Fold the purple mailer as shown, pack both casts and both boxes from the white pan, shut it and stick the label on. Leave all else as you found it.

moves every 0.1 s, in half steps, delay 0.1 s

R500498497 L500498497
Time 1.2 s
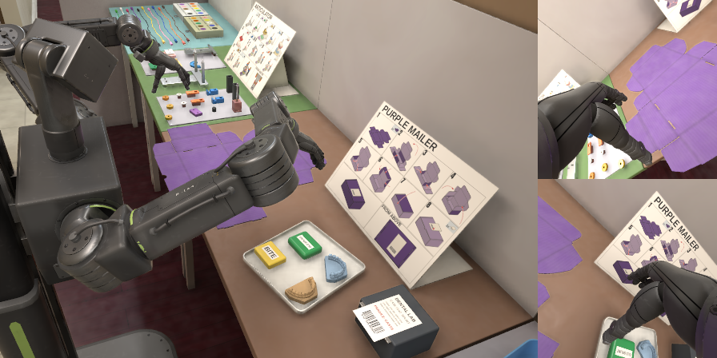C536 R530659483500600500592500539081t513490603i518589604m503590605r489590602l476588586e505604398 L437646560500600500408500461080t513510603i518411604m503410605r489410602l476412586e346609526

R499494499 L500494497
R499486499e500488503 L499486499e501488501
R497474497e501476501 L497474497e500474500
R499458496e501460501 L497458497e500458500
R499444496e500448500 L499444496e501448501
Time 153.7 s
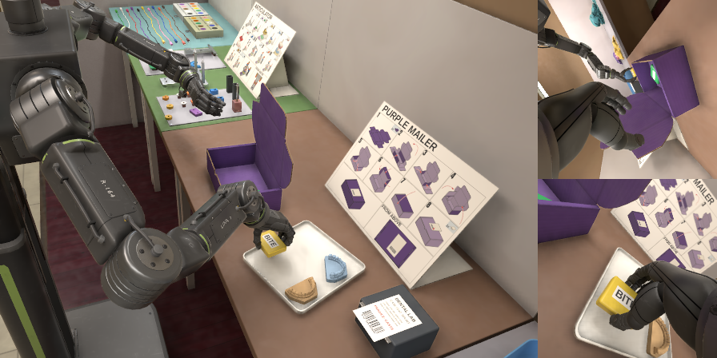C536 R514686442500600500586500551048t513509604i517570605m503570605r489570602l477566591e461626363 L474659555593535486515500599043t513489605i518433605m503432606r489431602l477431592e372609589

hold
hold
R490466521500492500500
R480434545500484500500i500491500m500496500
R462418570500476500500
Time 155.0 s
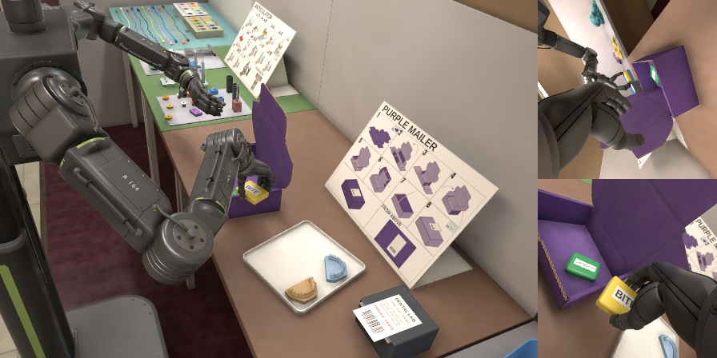C536 R500671477500600499567501574048t513509604i518570606m503570605r489570602l477566591e474634387 L474659555593535486515500599043t513489605i518433605m503432606r489431602l477431592e372609589

R466498631501474499500
R467498633501474499500
R466498631501474499500
R466498631501474501500t499515498i500491499r501497500
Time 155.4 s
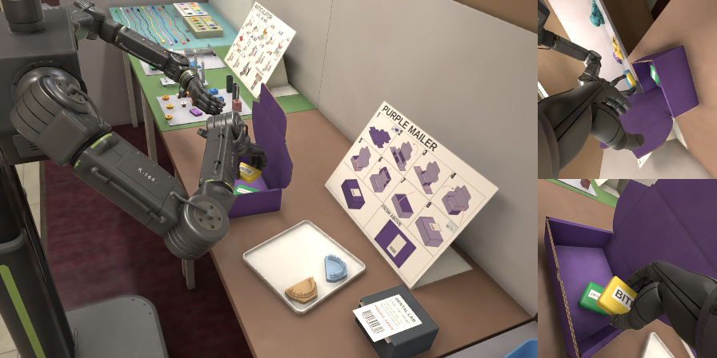C536 R495671497500600500556500583048t513509604i518570606m503570605r489570602l477566591e477638406 L474659555593535486515500599043t513489605i518433605m503432606r489431603l477431592e372609589

R467502627501474501500
R472526611500478500500
R476556587501482499500
R487594555501488499500e477524548
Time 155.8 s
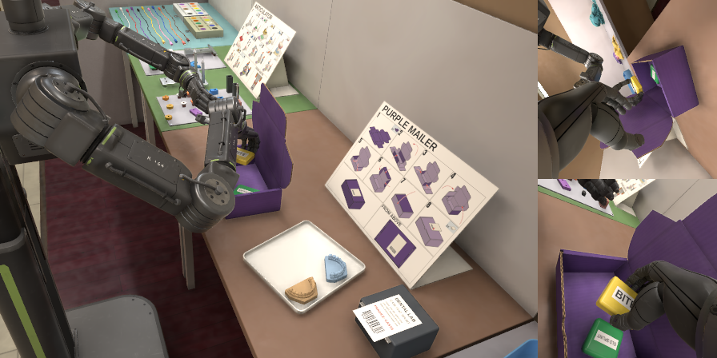C536 R491673517500600499544501590048t512509604i518569605m503570605r490570602l477566591e477639423 L474659555593535486514500599043t513489605i518433605m503432606r489431602l477431592e372609589

R493618527e471532525
R497612506
R499590499
R499562496
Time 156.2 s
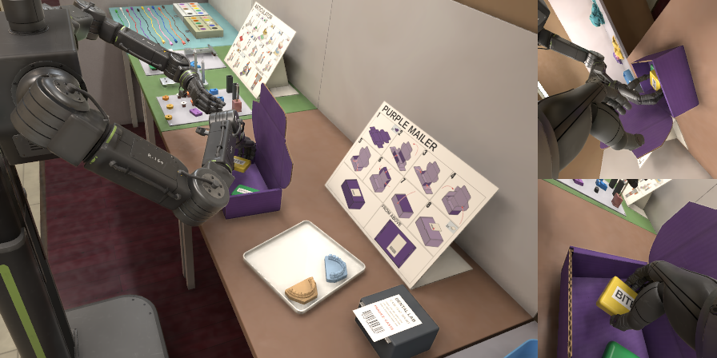C536 R489689522500600499541501591048t512509604i518569605m503570605r490570602l477566591e473644426 L474659555593535486515500599043t513489605i518433605m503432606r489431602l477431592e372609589

R499540496t500512499i500494500m500497500r500498500
R499522496t500504500i500498500m500499500r500499500
Rt500499500i500501500m500501500r500501500
R500504497t500499500i500501500m500501500r500501500l500502500
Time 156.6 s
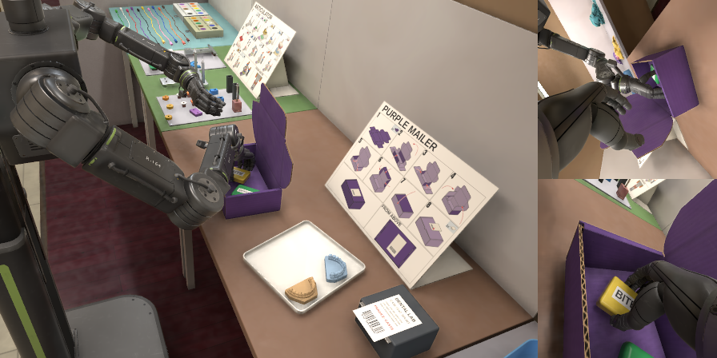C536 R489696522500600500541500591049t512508605i518570606m503570606r490571602l477566591e471645426 L474659555593535486515500599043t513489605i518433605m503432606r489431602l477431592e372609589

Rt500498500i500502500m500502500r500502500l500503500
Rt500498500i500502500m500503500r500503500l500504500
Rt500494500i500505500m500506500r500506500l500507500
Ri500506500l500508499
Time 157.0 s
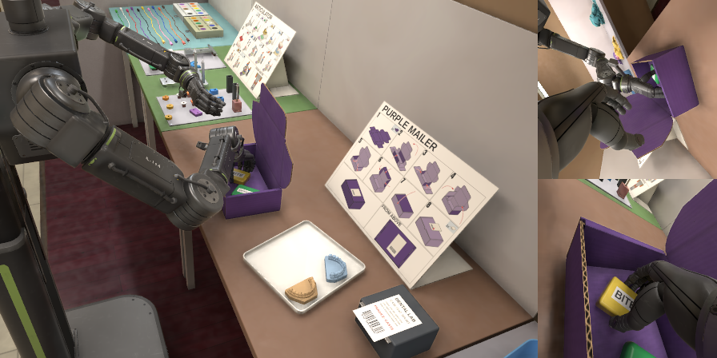C536 R489696522500600500541500591054t512506605i518572606m503573606r490573603l477569592e471646426 L474659555593535486515500599043t513489605i518433605m503432606r489431603l477431592e372609589

hold
hold
Rl500501500
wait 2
R500460497
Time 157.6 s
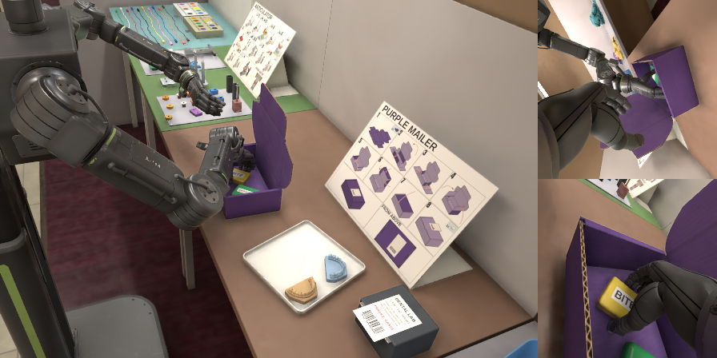C536 R489696522500600500541500591064t512501604i518577606m503577606r490577602l477577591e471646426 L474659555593535486515500599043t513489605i518433605m503432606r489431603l477431592e372609589

R499420496t500498500i500502500m500502500r500503500l500502499
R499382496
R500370489500502500500
R508388456500510500500l500501500
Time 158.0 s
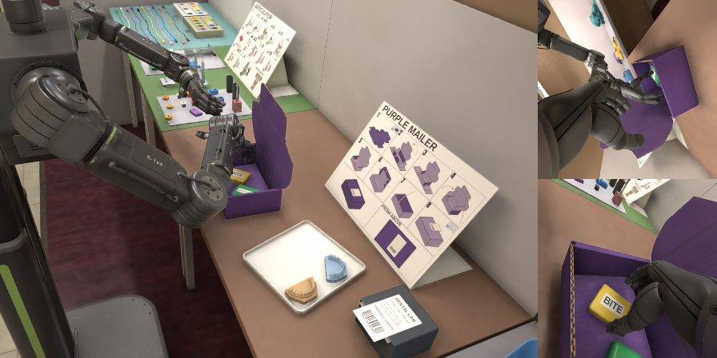C536 R490682522500600500541500591067t512499604i518579606m503579606r490580603l477578590e475642425 L474659555593535486515500599043t513489605i518433605m503432606r489431602l477431592e372609589

R516416420500522500500e525476434
R523452386500530500500
R528476366500536500500l500502499
R530492356500538500500
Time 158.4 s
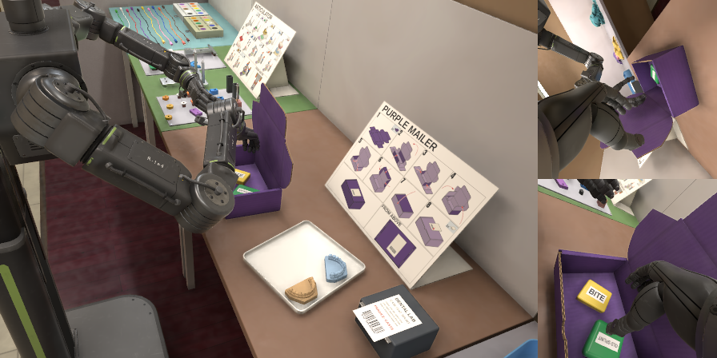C536 R493672508501600500553499585068t512499604i518579606m503579606r490580603l477579590e478639413 L474659555593535486515500599043t513489605i518433605m503432606r489431602l477431592e372609589

R531498355500540500500
R531500355499540501500l500500501
R531500355499540501500l500500501
R533500353499540501500e472470379
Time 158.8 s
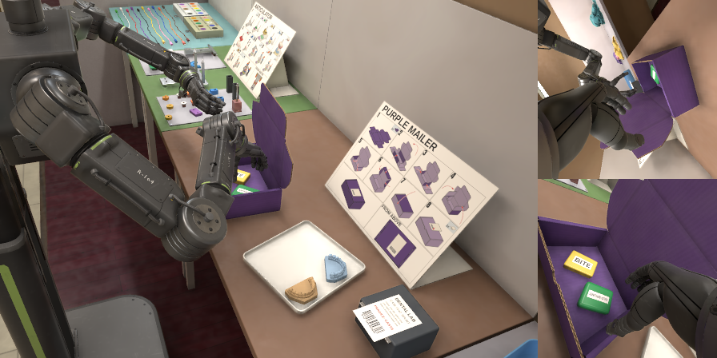C536 R498671486500600500569499572068t512499604i518579606m503579606r490580603l477581589e474638394 L474659555593535486515500599043t513489605i518433605m503432606r489431602l477431592e372609589

R537500355500540500500e467462384
R550502359500540500500e470456395
R565504369500542500500e471458413
R586506385499542501500e482464439
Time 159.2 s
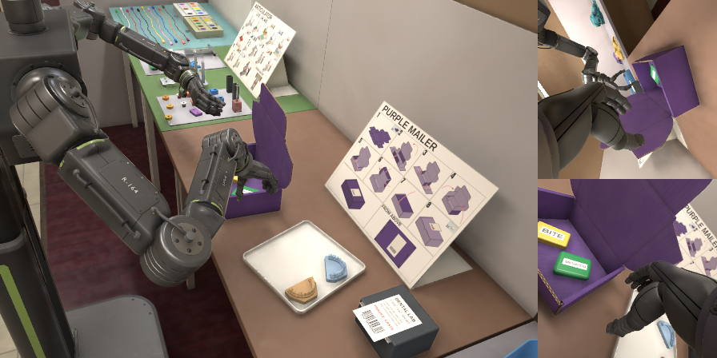C536 R505672465500600501583499556068t512499604i518579606m503579606r490580603l477580589e469632377 L474659555593535486515500599043t513489605i518433605m503432606r489431602l477431592e372609589

R603506402497542500500e493470465
R617508416499540499500
R624506424499540499500
R627508426500540500500
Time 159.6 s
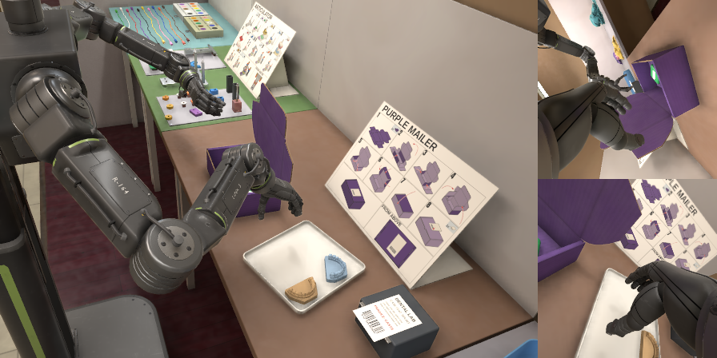C536 R522673451500600500593500536068t512499604i518579606m503579606r490580603l477581589e469628372 L474659555593535486515500599043t513489605i518433605m503432606r489431603l477431592e372609589

R628508428500540500500
R627508429499540499500
R624512432500540497500
R608534439500542497500
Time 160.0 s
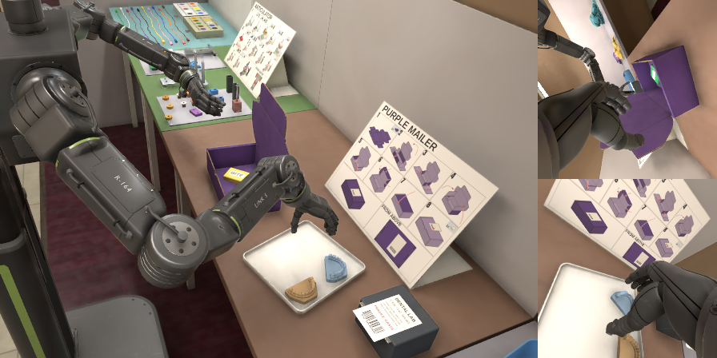C536 R542674440499600500599501516068t512499604i518579606m503579606r490580603l477581589e472628376 L474659555593535486515500599043t513489605i518433605m503432606r489431603l477431592e372609589

R587558451500540497500
R556556468499530499500
R528538483499518499500
hold
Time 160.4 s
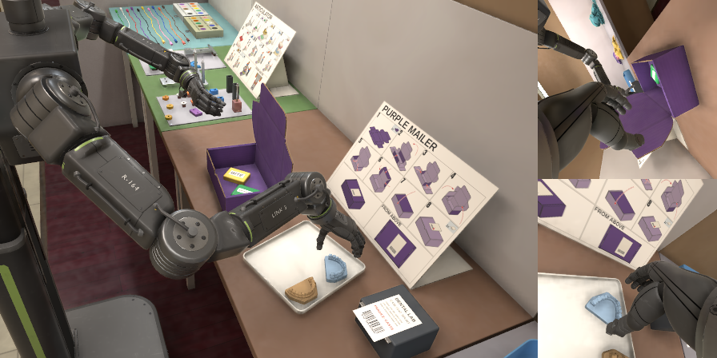C536 R553682434500600500600500498068t512499604i518579606m503579606r490580603l477581589e474631382 L474659555593535486515500599043t513489605i518433605m503432606r489431602l477431592e372609589

hold
hold
hold
hold
hold
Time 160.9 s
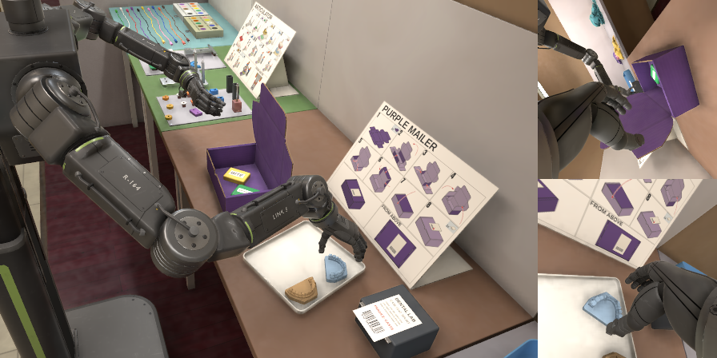C536 R553683434500600500600500497068t512499604i518579606m503579606r490580603l477581589e474632383 L474659555593535486515500599043t513489605i518433605m503432606r489431602l477431592e372609589

hold
R499498501
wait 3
R500528497
R500554494
R499568496500502500500
